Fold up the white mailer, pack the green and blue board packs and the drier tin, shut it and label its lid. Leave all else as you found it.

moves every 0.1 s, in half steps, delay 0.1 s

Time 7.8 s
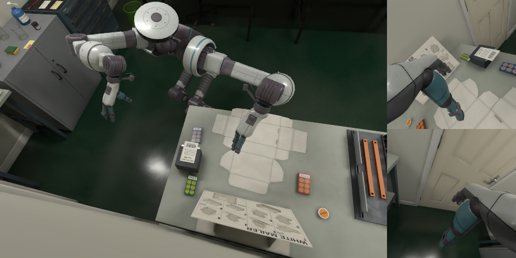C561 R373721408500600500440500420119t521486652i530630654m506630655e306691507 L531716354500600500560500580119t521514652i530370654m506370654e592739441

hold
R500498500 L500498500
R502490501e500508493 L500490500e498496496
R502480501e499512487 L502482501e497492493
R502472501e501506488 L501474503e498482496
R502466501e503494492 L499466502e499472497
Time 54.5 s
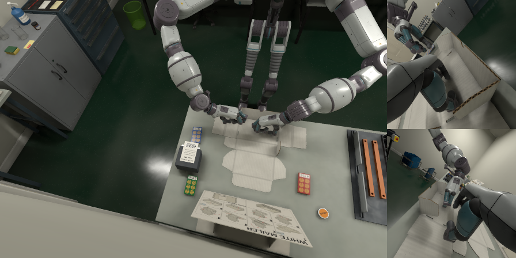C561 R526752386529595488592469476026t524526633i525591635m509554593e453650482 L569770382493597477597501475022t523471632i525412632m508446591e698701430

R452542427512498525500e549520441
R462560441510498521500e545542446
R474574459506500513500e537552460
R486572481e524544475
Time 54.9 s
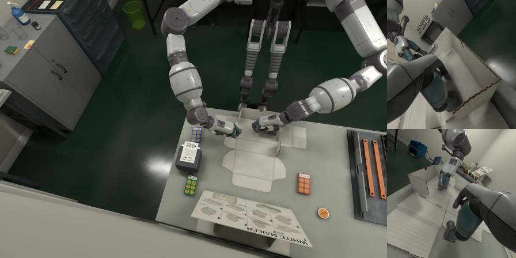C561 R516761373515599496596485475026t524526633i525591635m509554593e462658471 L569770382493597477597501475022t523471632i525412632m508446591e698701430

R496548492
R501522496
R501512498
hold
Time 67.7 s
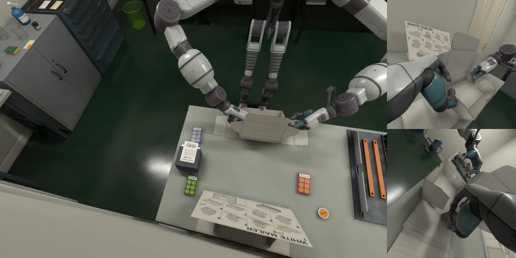C561 R534761386503592460596486476000t525548632i531565634m509556579e451648484 L599743383427562530550517585013t524465633i526419636m508446593e738698460

L534510492524474514500
L537512491526476512500
L536514493526476512500
L534510492523476513500
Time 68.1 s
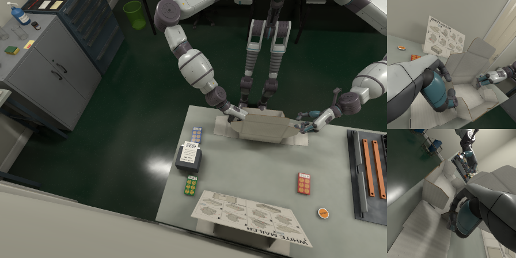C561 R534761386503592460596486476000t525548632i531565634m509556579e451648484 L607745381415547525530503595013t524465633i526419636m508446593e743696466

L519506496515484510500
hold
hold
L498502499
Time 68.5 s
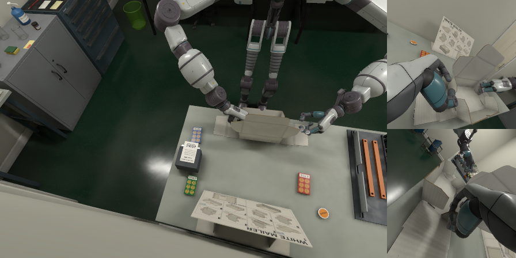C561 R534761386503592460596486476000t525548632i531565634m509556579e451648484 L608745381413544523525500597013t524465633i526419636m508446593e744696468

hold
hold
L500500500
L501498503
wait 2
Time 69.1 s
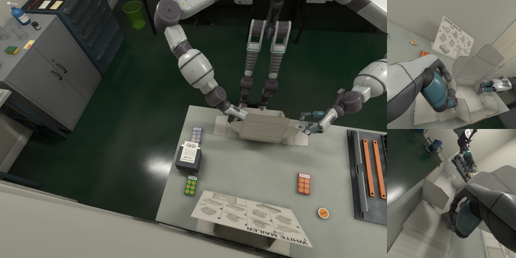C561 R534761386503592460596486476000t525548632i531565634m509556579e451648484 L609745381413544522525500597013t524465633i526419636m508446593e744695468

hold
Lt500502502i499496501m500500501
Lt500516513i498478507m499498513
Lt500542517i499450505m498468539
Lt496565503i503441499m497427543
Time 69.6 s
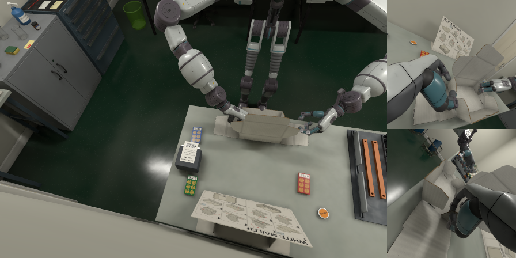C561 R534761386503592460596486476000t525548632i531565634m509556579e451648484 L609745381413544523525500597043t524482646i524396643m507441610e744695468

Lt495560487i505452491m498404524
Lt495538482i505472490m499425501
Lt500517487i503483492
Lt504508493m501486494
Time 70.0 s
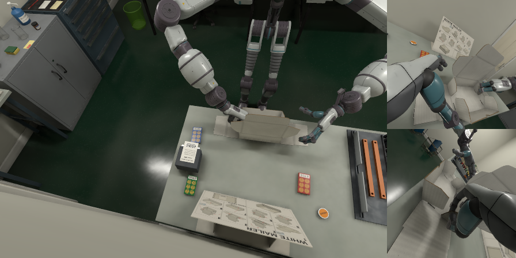C561 R534761386503592460596486476000t525548632i531565634m509556579e451648484 L609745381413544523525500597119t519542634i530345633m505345634e744695468

hold
Lt501501498i500499499
hold
L498502499
L489520502
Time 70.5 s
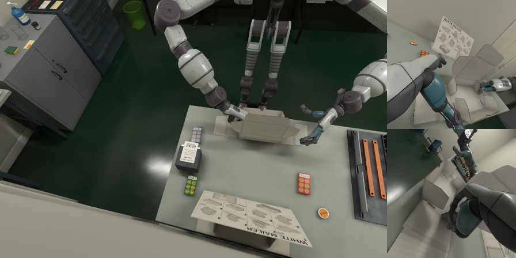C561 R534761386503592460596486476000t525548632i531565634m509556579e451648483 L609745381413544523525500597119t522545630i530340630m506340631e744696468

L474546509500498500500
L460562514500496500500
L451558513500496500500
L445548514500496500500
